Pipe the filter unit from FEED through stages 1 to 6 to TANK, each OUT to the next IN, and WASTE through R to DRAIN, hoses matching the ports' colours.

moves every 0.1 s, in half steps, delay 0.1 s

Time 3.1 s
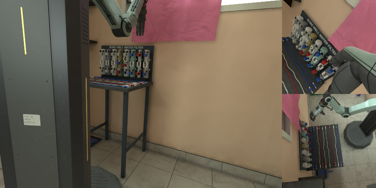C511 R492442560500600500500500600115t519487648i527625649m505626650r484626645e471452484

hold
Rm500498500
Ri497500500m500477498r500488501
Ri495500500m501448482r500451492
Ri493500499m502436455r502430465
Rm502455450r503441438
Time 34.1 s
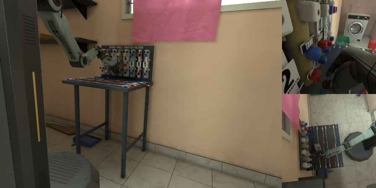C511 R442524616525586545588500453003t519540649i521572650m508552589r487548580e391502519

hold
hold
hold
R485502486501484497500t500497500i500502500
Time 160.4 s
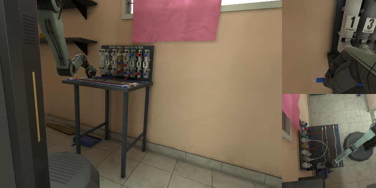C511 R371540635472585544572488568000t520545649i522569650m508552587r487548578e378516502

Rm500500503
hold
hold
hold
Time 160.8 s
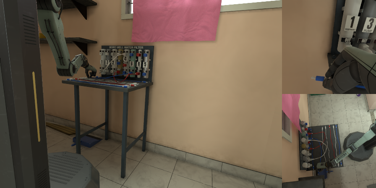C511 R371540635472585545572488568000t519544648i521569650m508552590r487548580e378517502

Rt500499500i500501500
R498498501499498498500t500495500i500505500
R489500513494488494500t500492500i499508500
R479502524492480491500
R483506519492482491500
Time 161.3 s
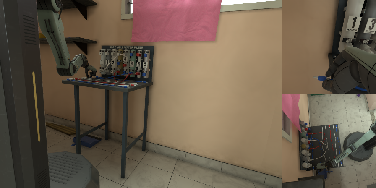C511 R370540636472587541567488573007t519538649i521575650m508552590r487548580e377514506

R494510506493486492500
hold
R502502499
hold
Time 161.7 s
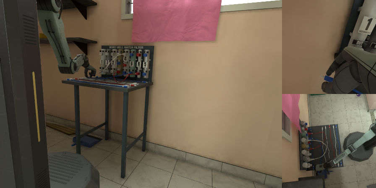C511 R368542638473590535561488579010t519536648i521577650m508552590r487548580e378513507

hold
R506500494501508502500
R512498489502516503500
R508498491501512502500
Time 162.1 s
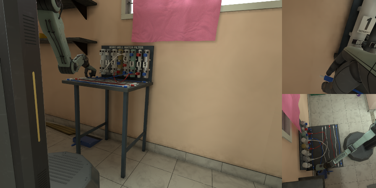C511 R369542637473589537564488576010t519536648i521577650m508552590r487548580e377514506

hold
R500500500
hold
hold
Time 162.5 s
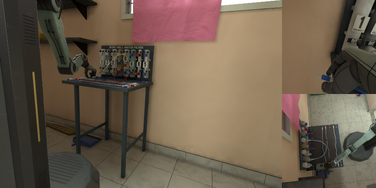C511 R370542636474589538566488574010t519536648i521577650m508552590r487548580e377514506

hold
hold
R502500499
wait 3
Rt500503500i500495500
Rt500505500i501494500
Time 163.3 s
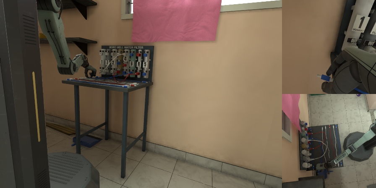C511 R370542636474589538566488574010t519536648i521577650m508552590r487548580e377514506

Ri501494500
Rt500504500i501494500
Rt500504500i501494500
Rt500503499i500495498m500500499
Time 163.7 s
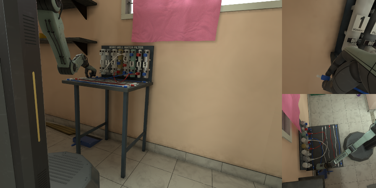C511 R370542636474589538566488574002t519540649i522570651m508552590r487548580e377514506

Rt501510497i502489496m500500497r500501497
Rt502517494i503483493m500499496r500500496
Rt502519493i503483493m500500496
Rt502519494i503482493m500500496r500500497
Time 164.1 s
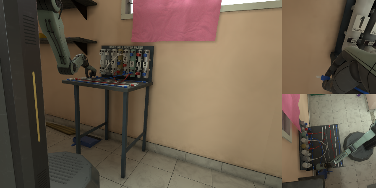C511 R370542636474589538566488574000t519541648i522568650m508552587r487549576e377514506

Rm500500496r500500497
Rt503519494m500500496r500500497
Rm500500496r500501497
Rm500500496r500501497
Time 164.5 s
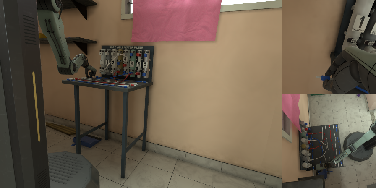C511 R370542636474589538566488574000t519541648i522568650m508552581r487548573e377514506

R500490500
R499476498m500501497r500501497
R497458488499502498500
R494444466498504497500
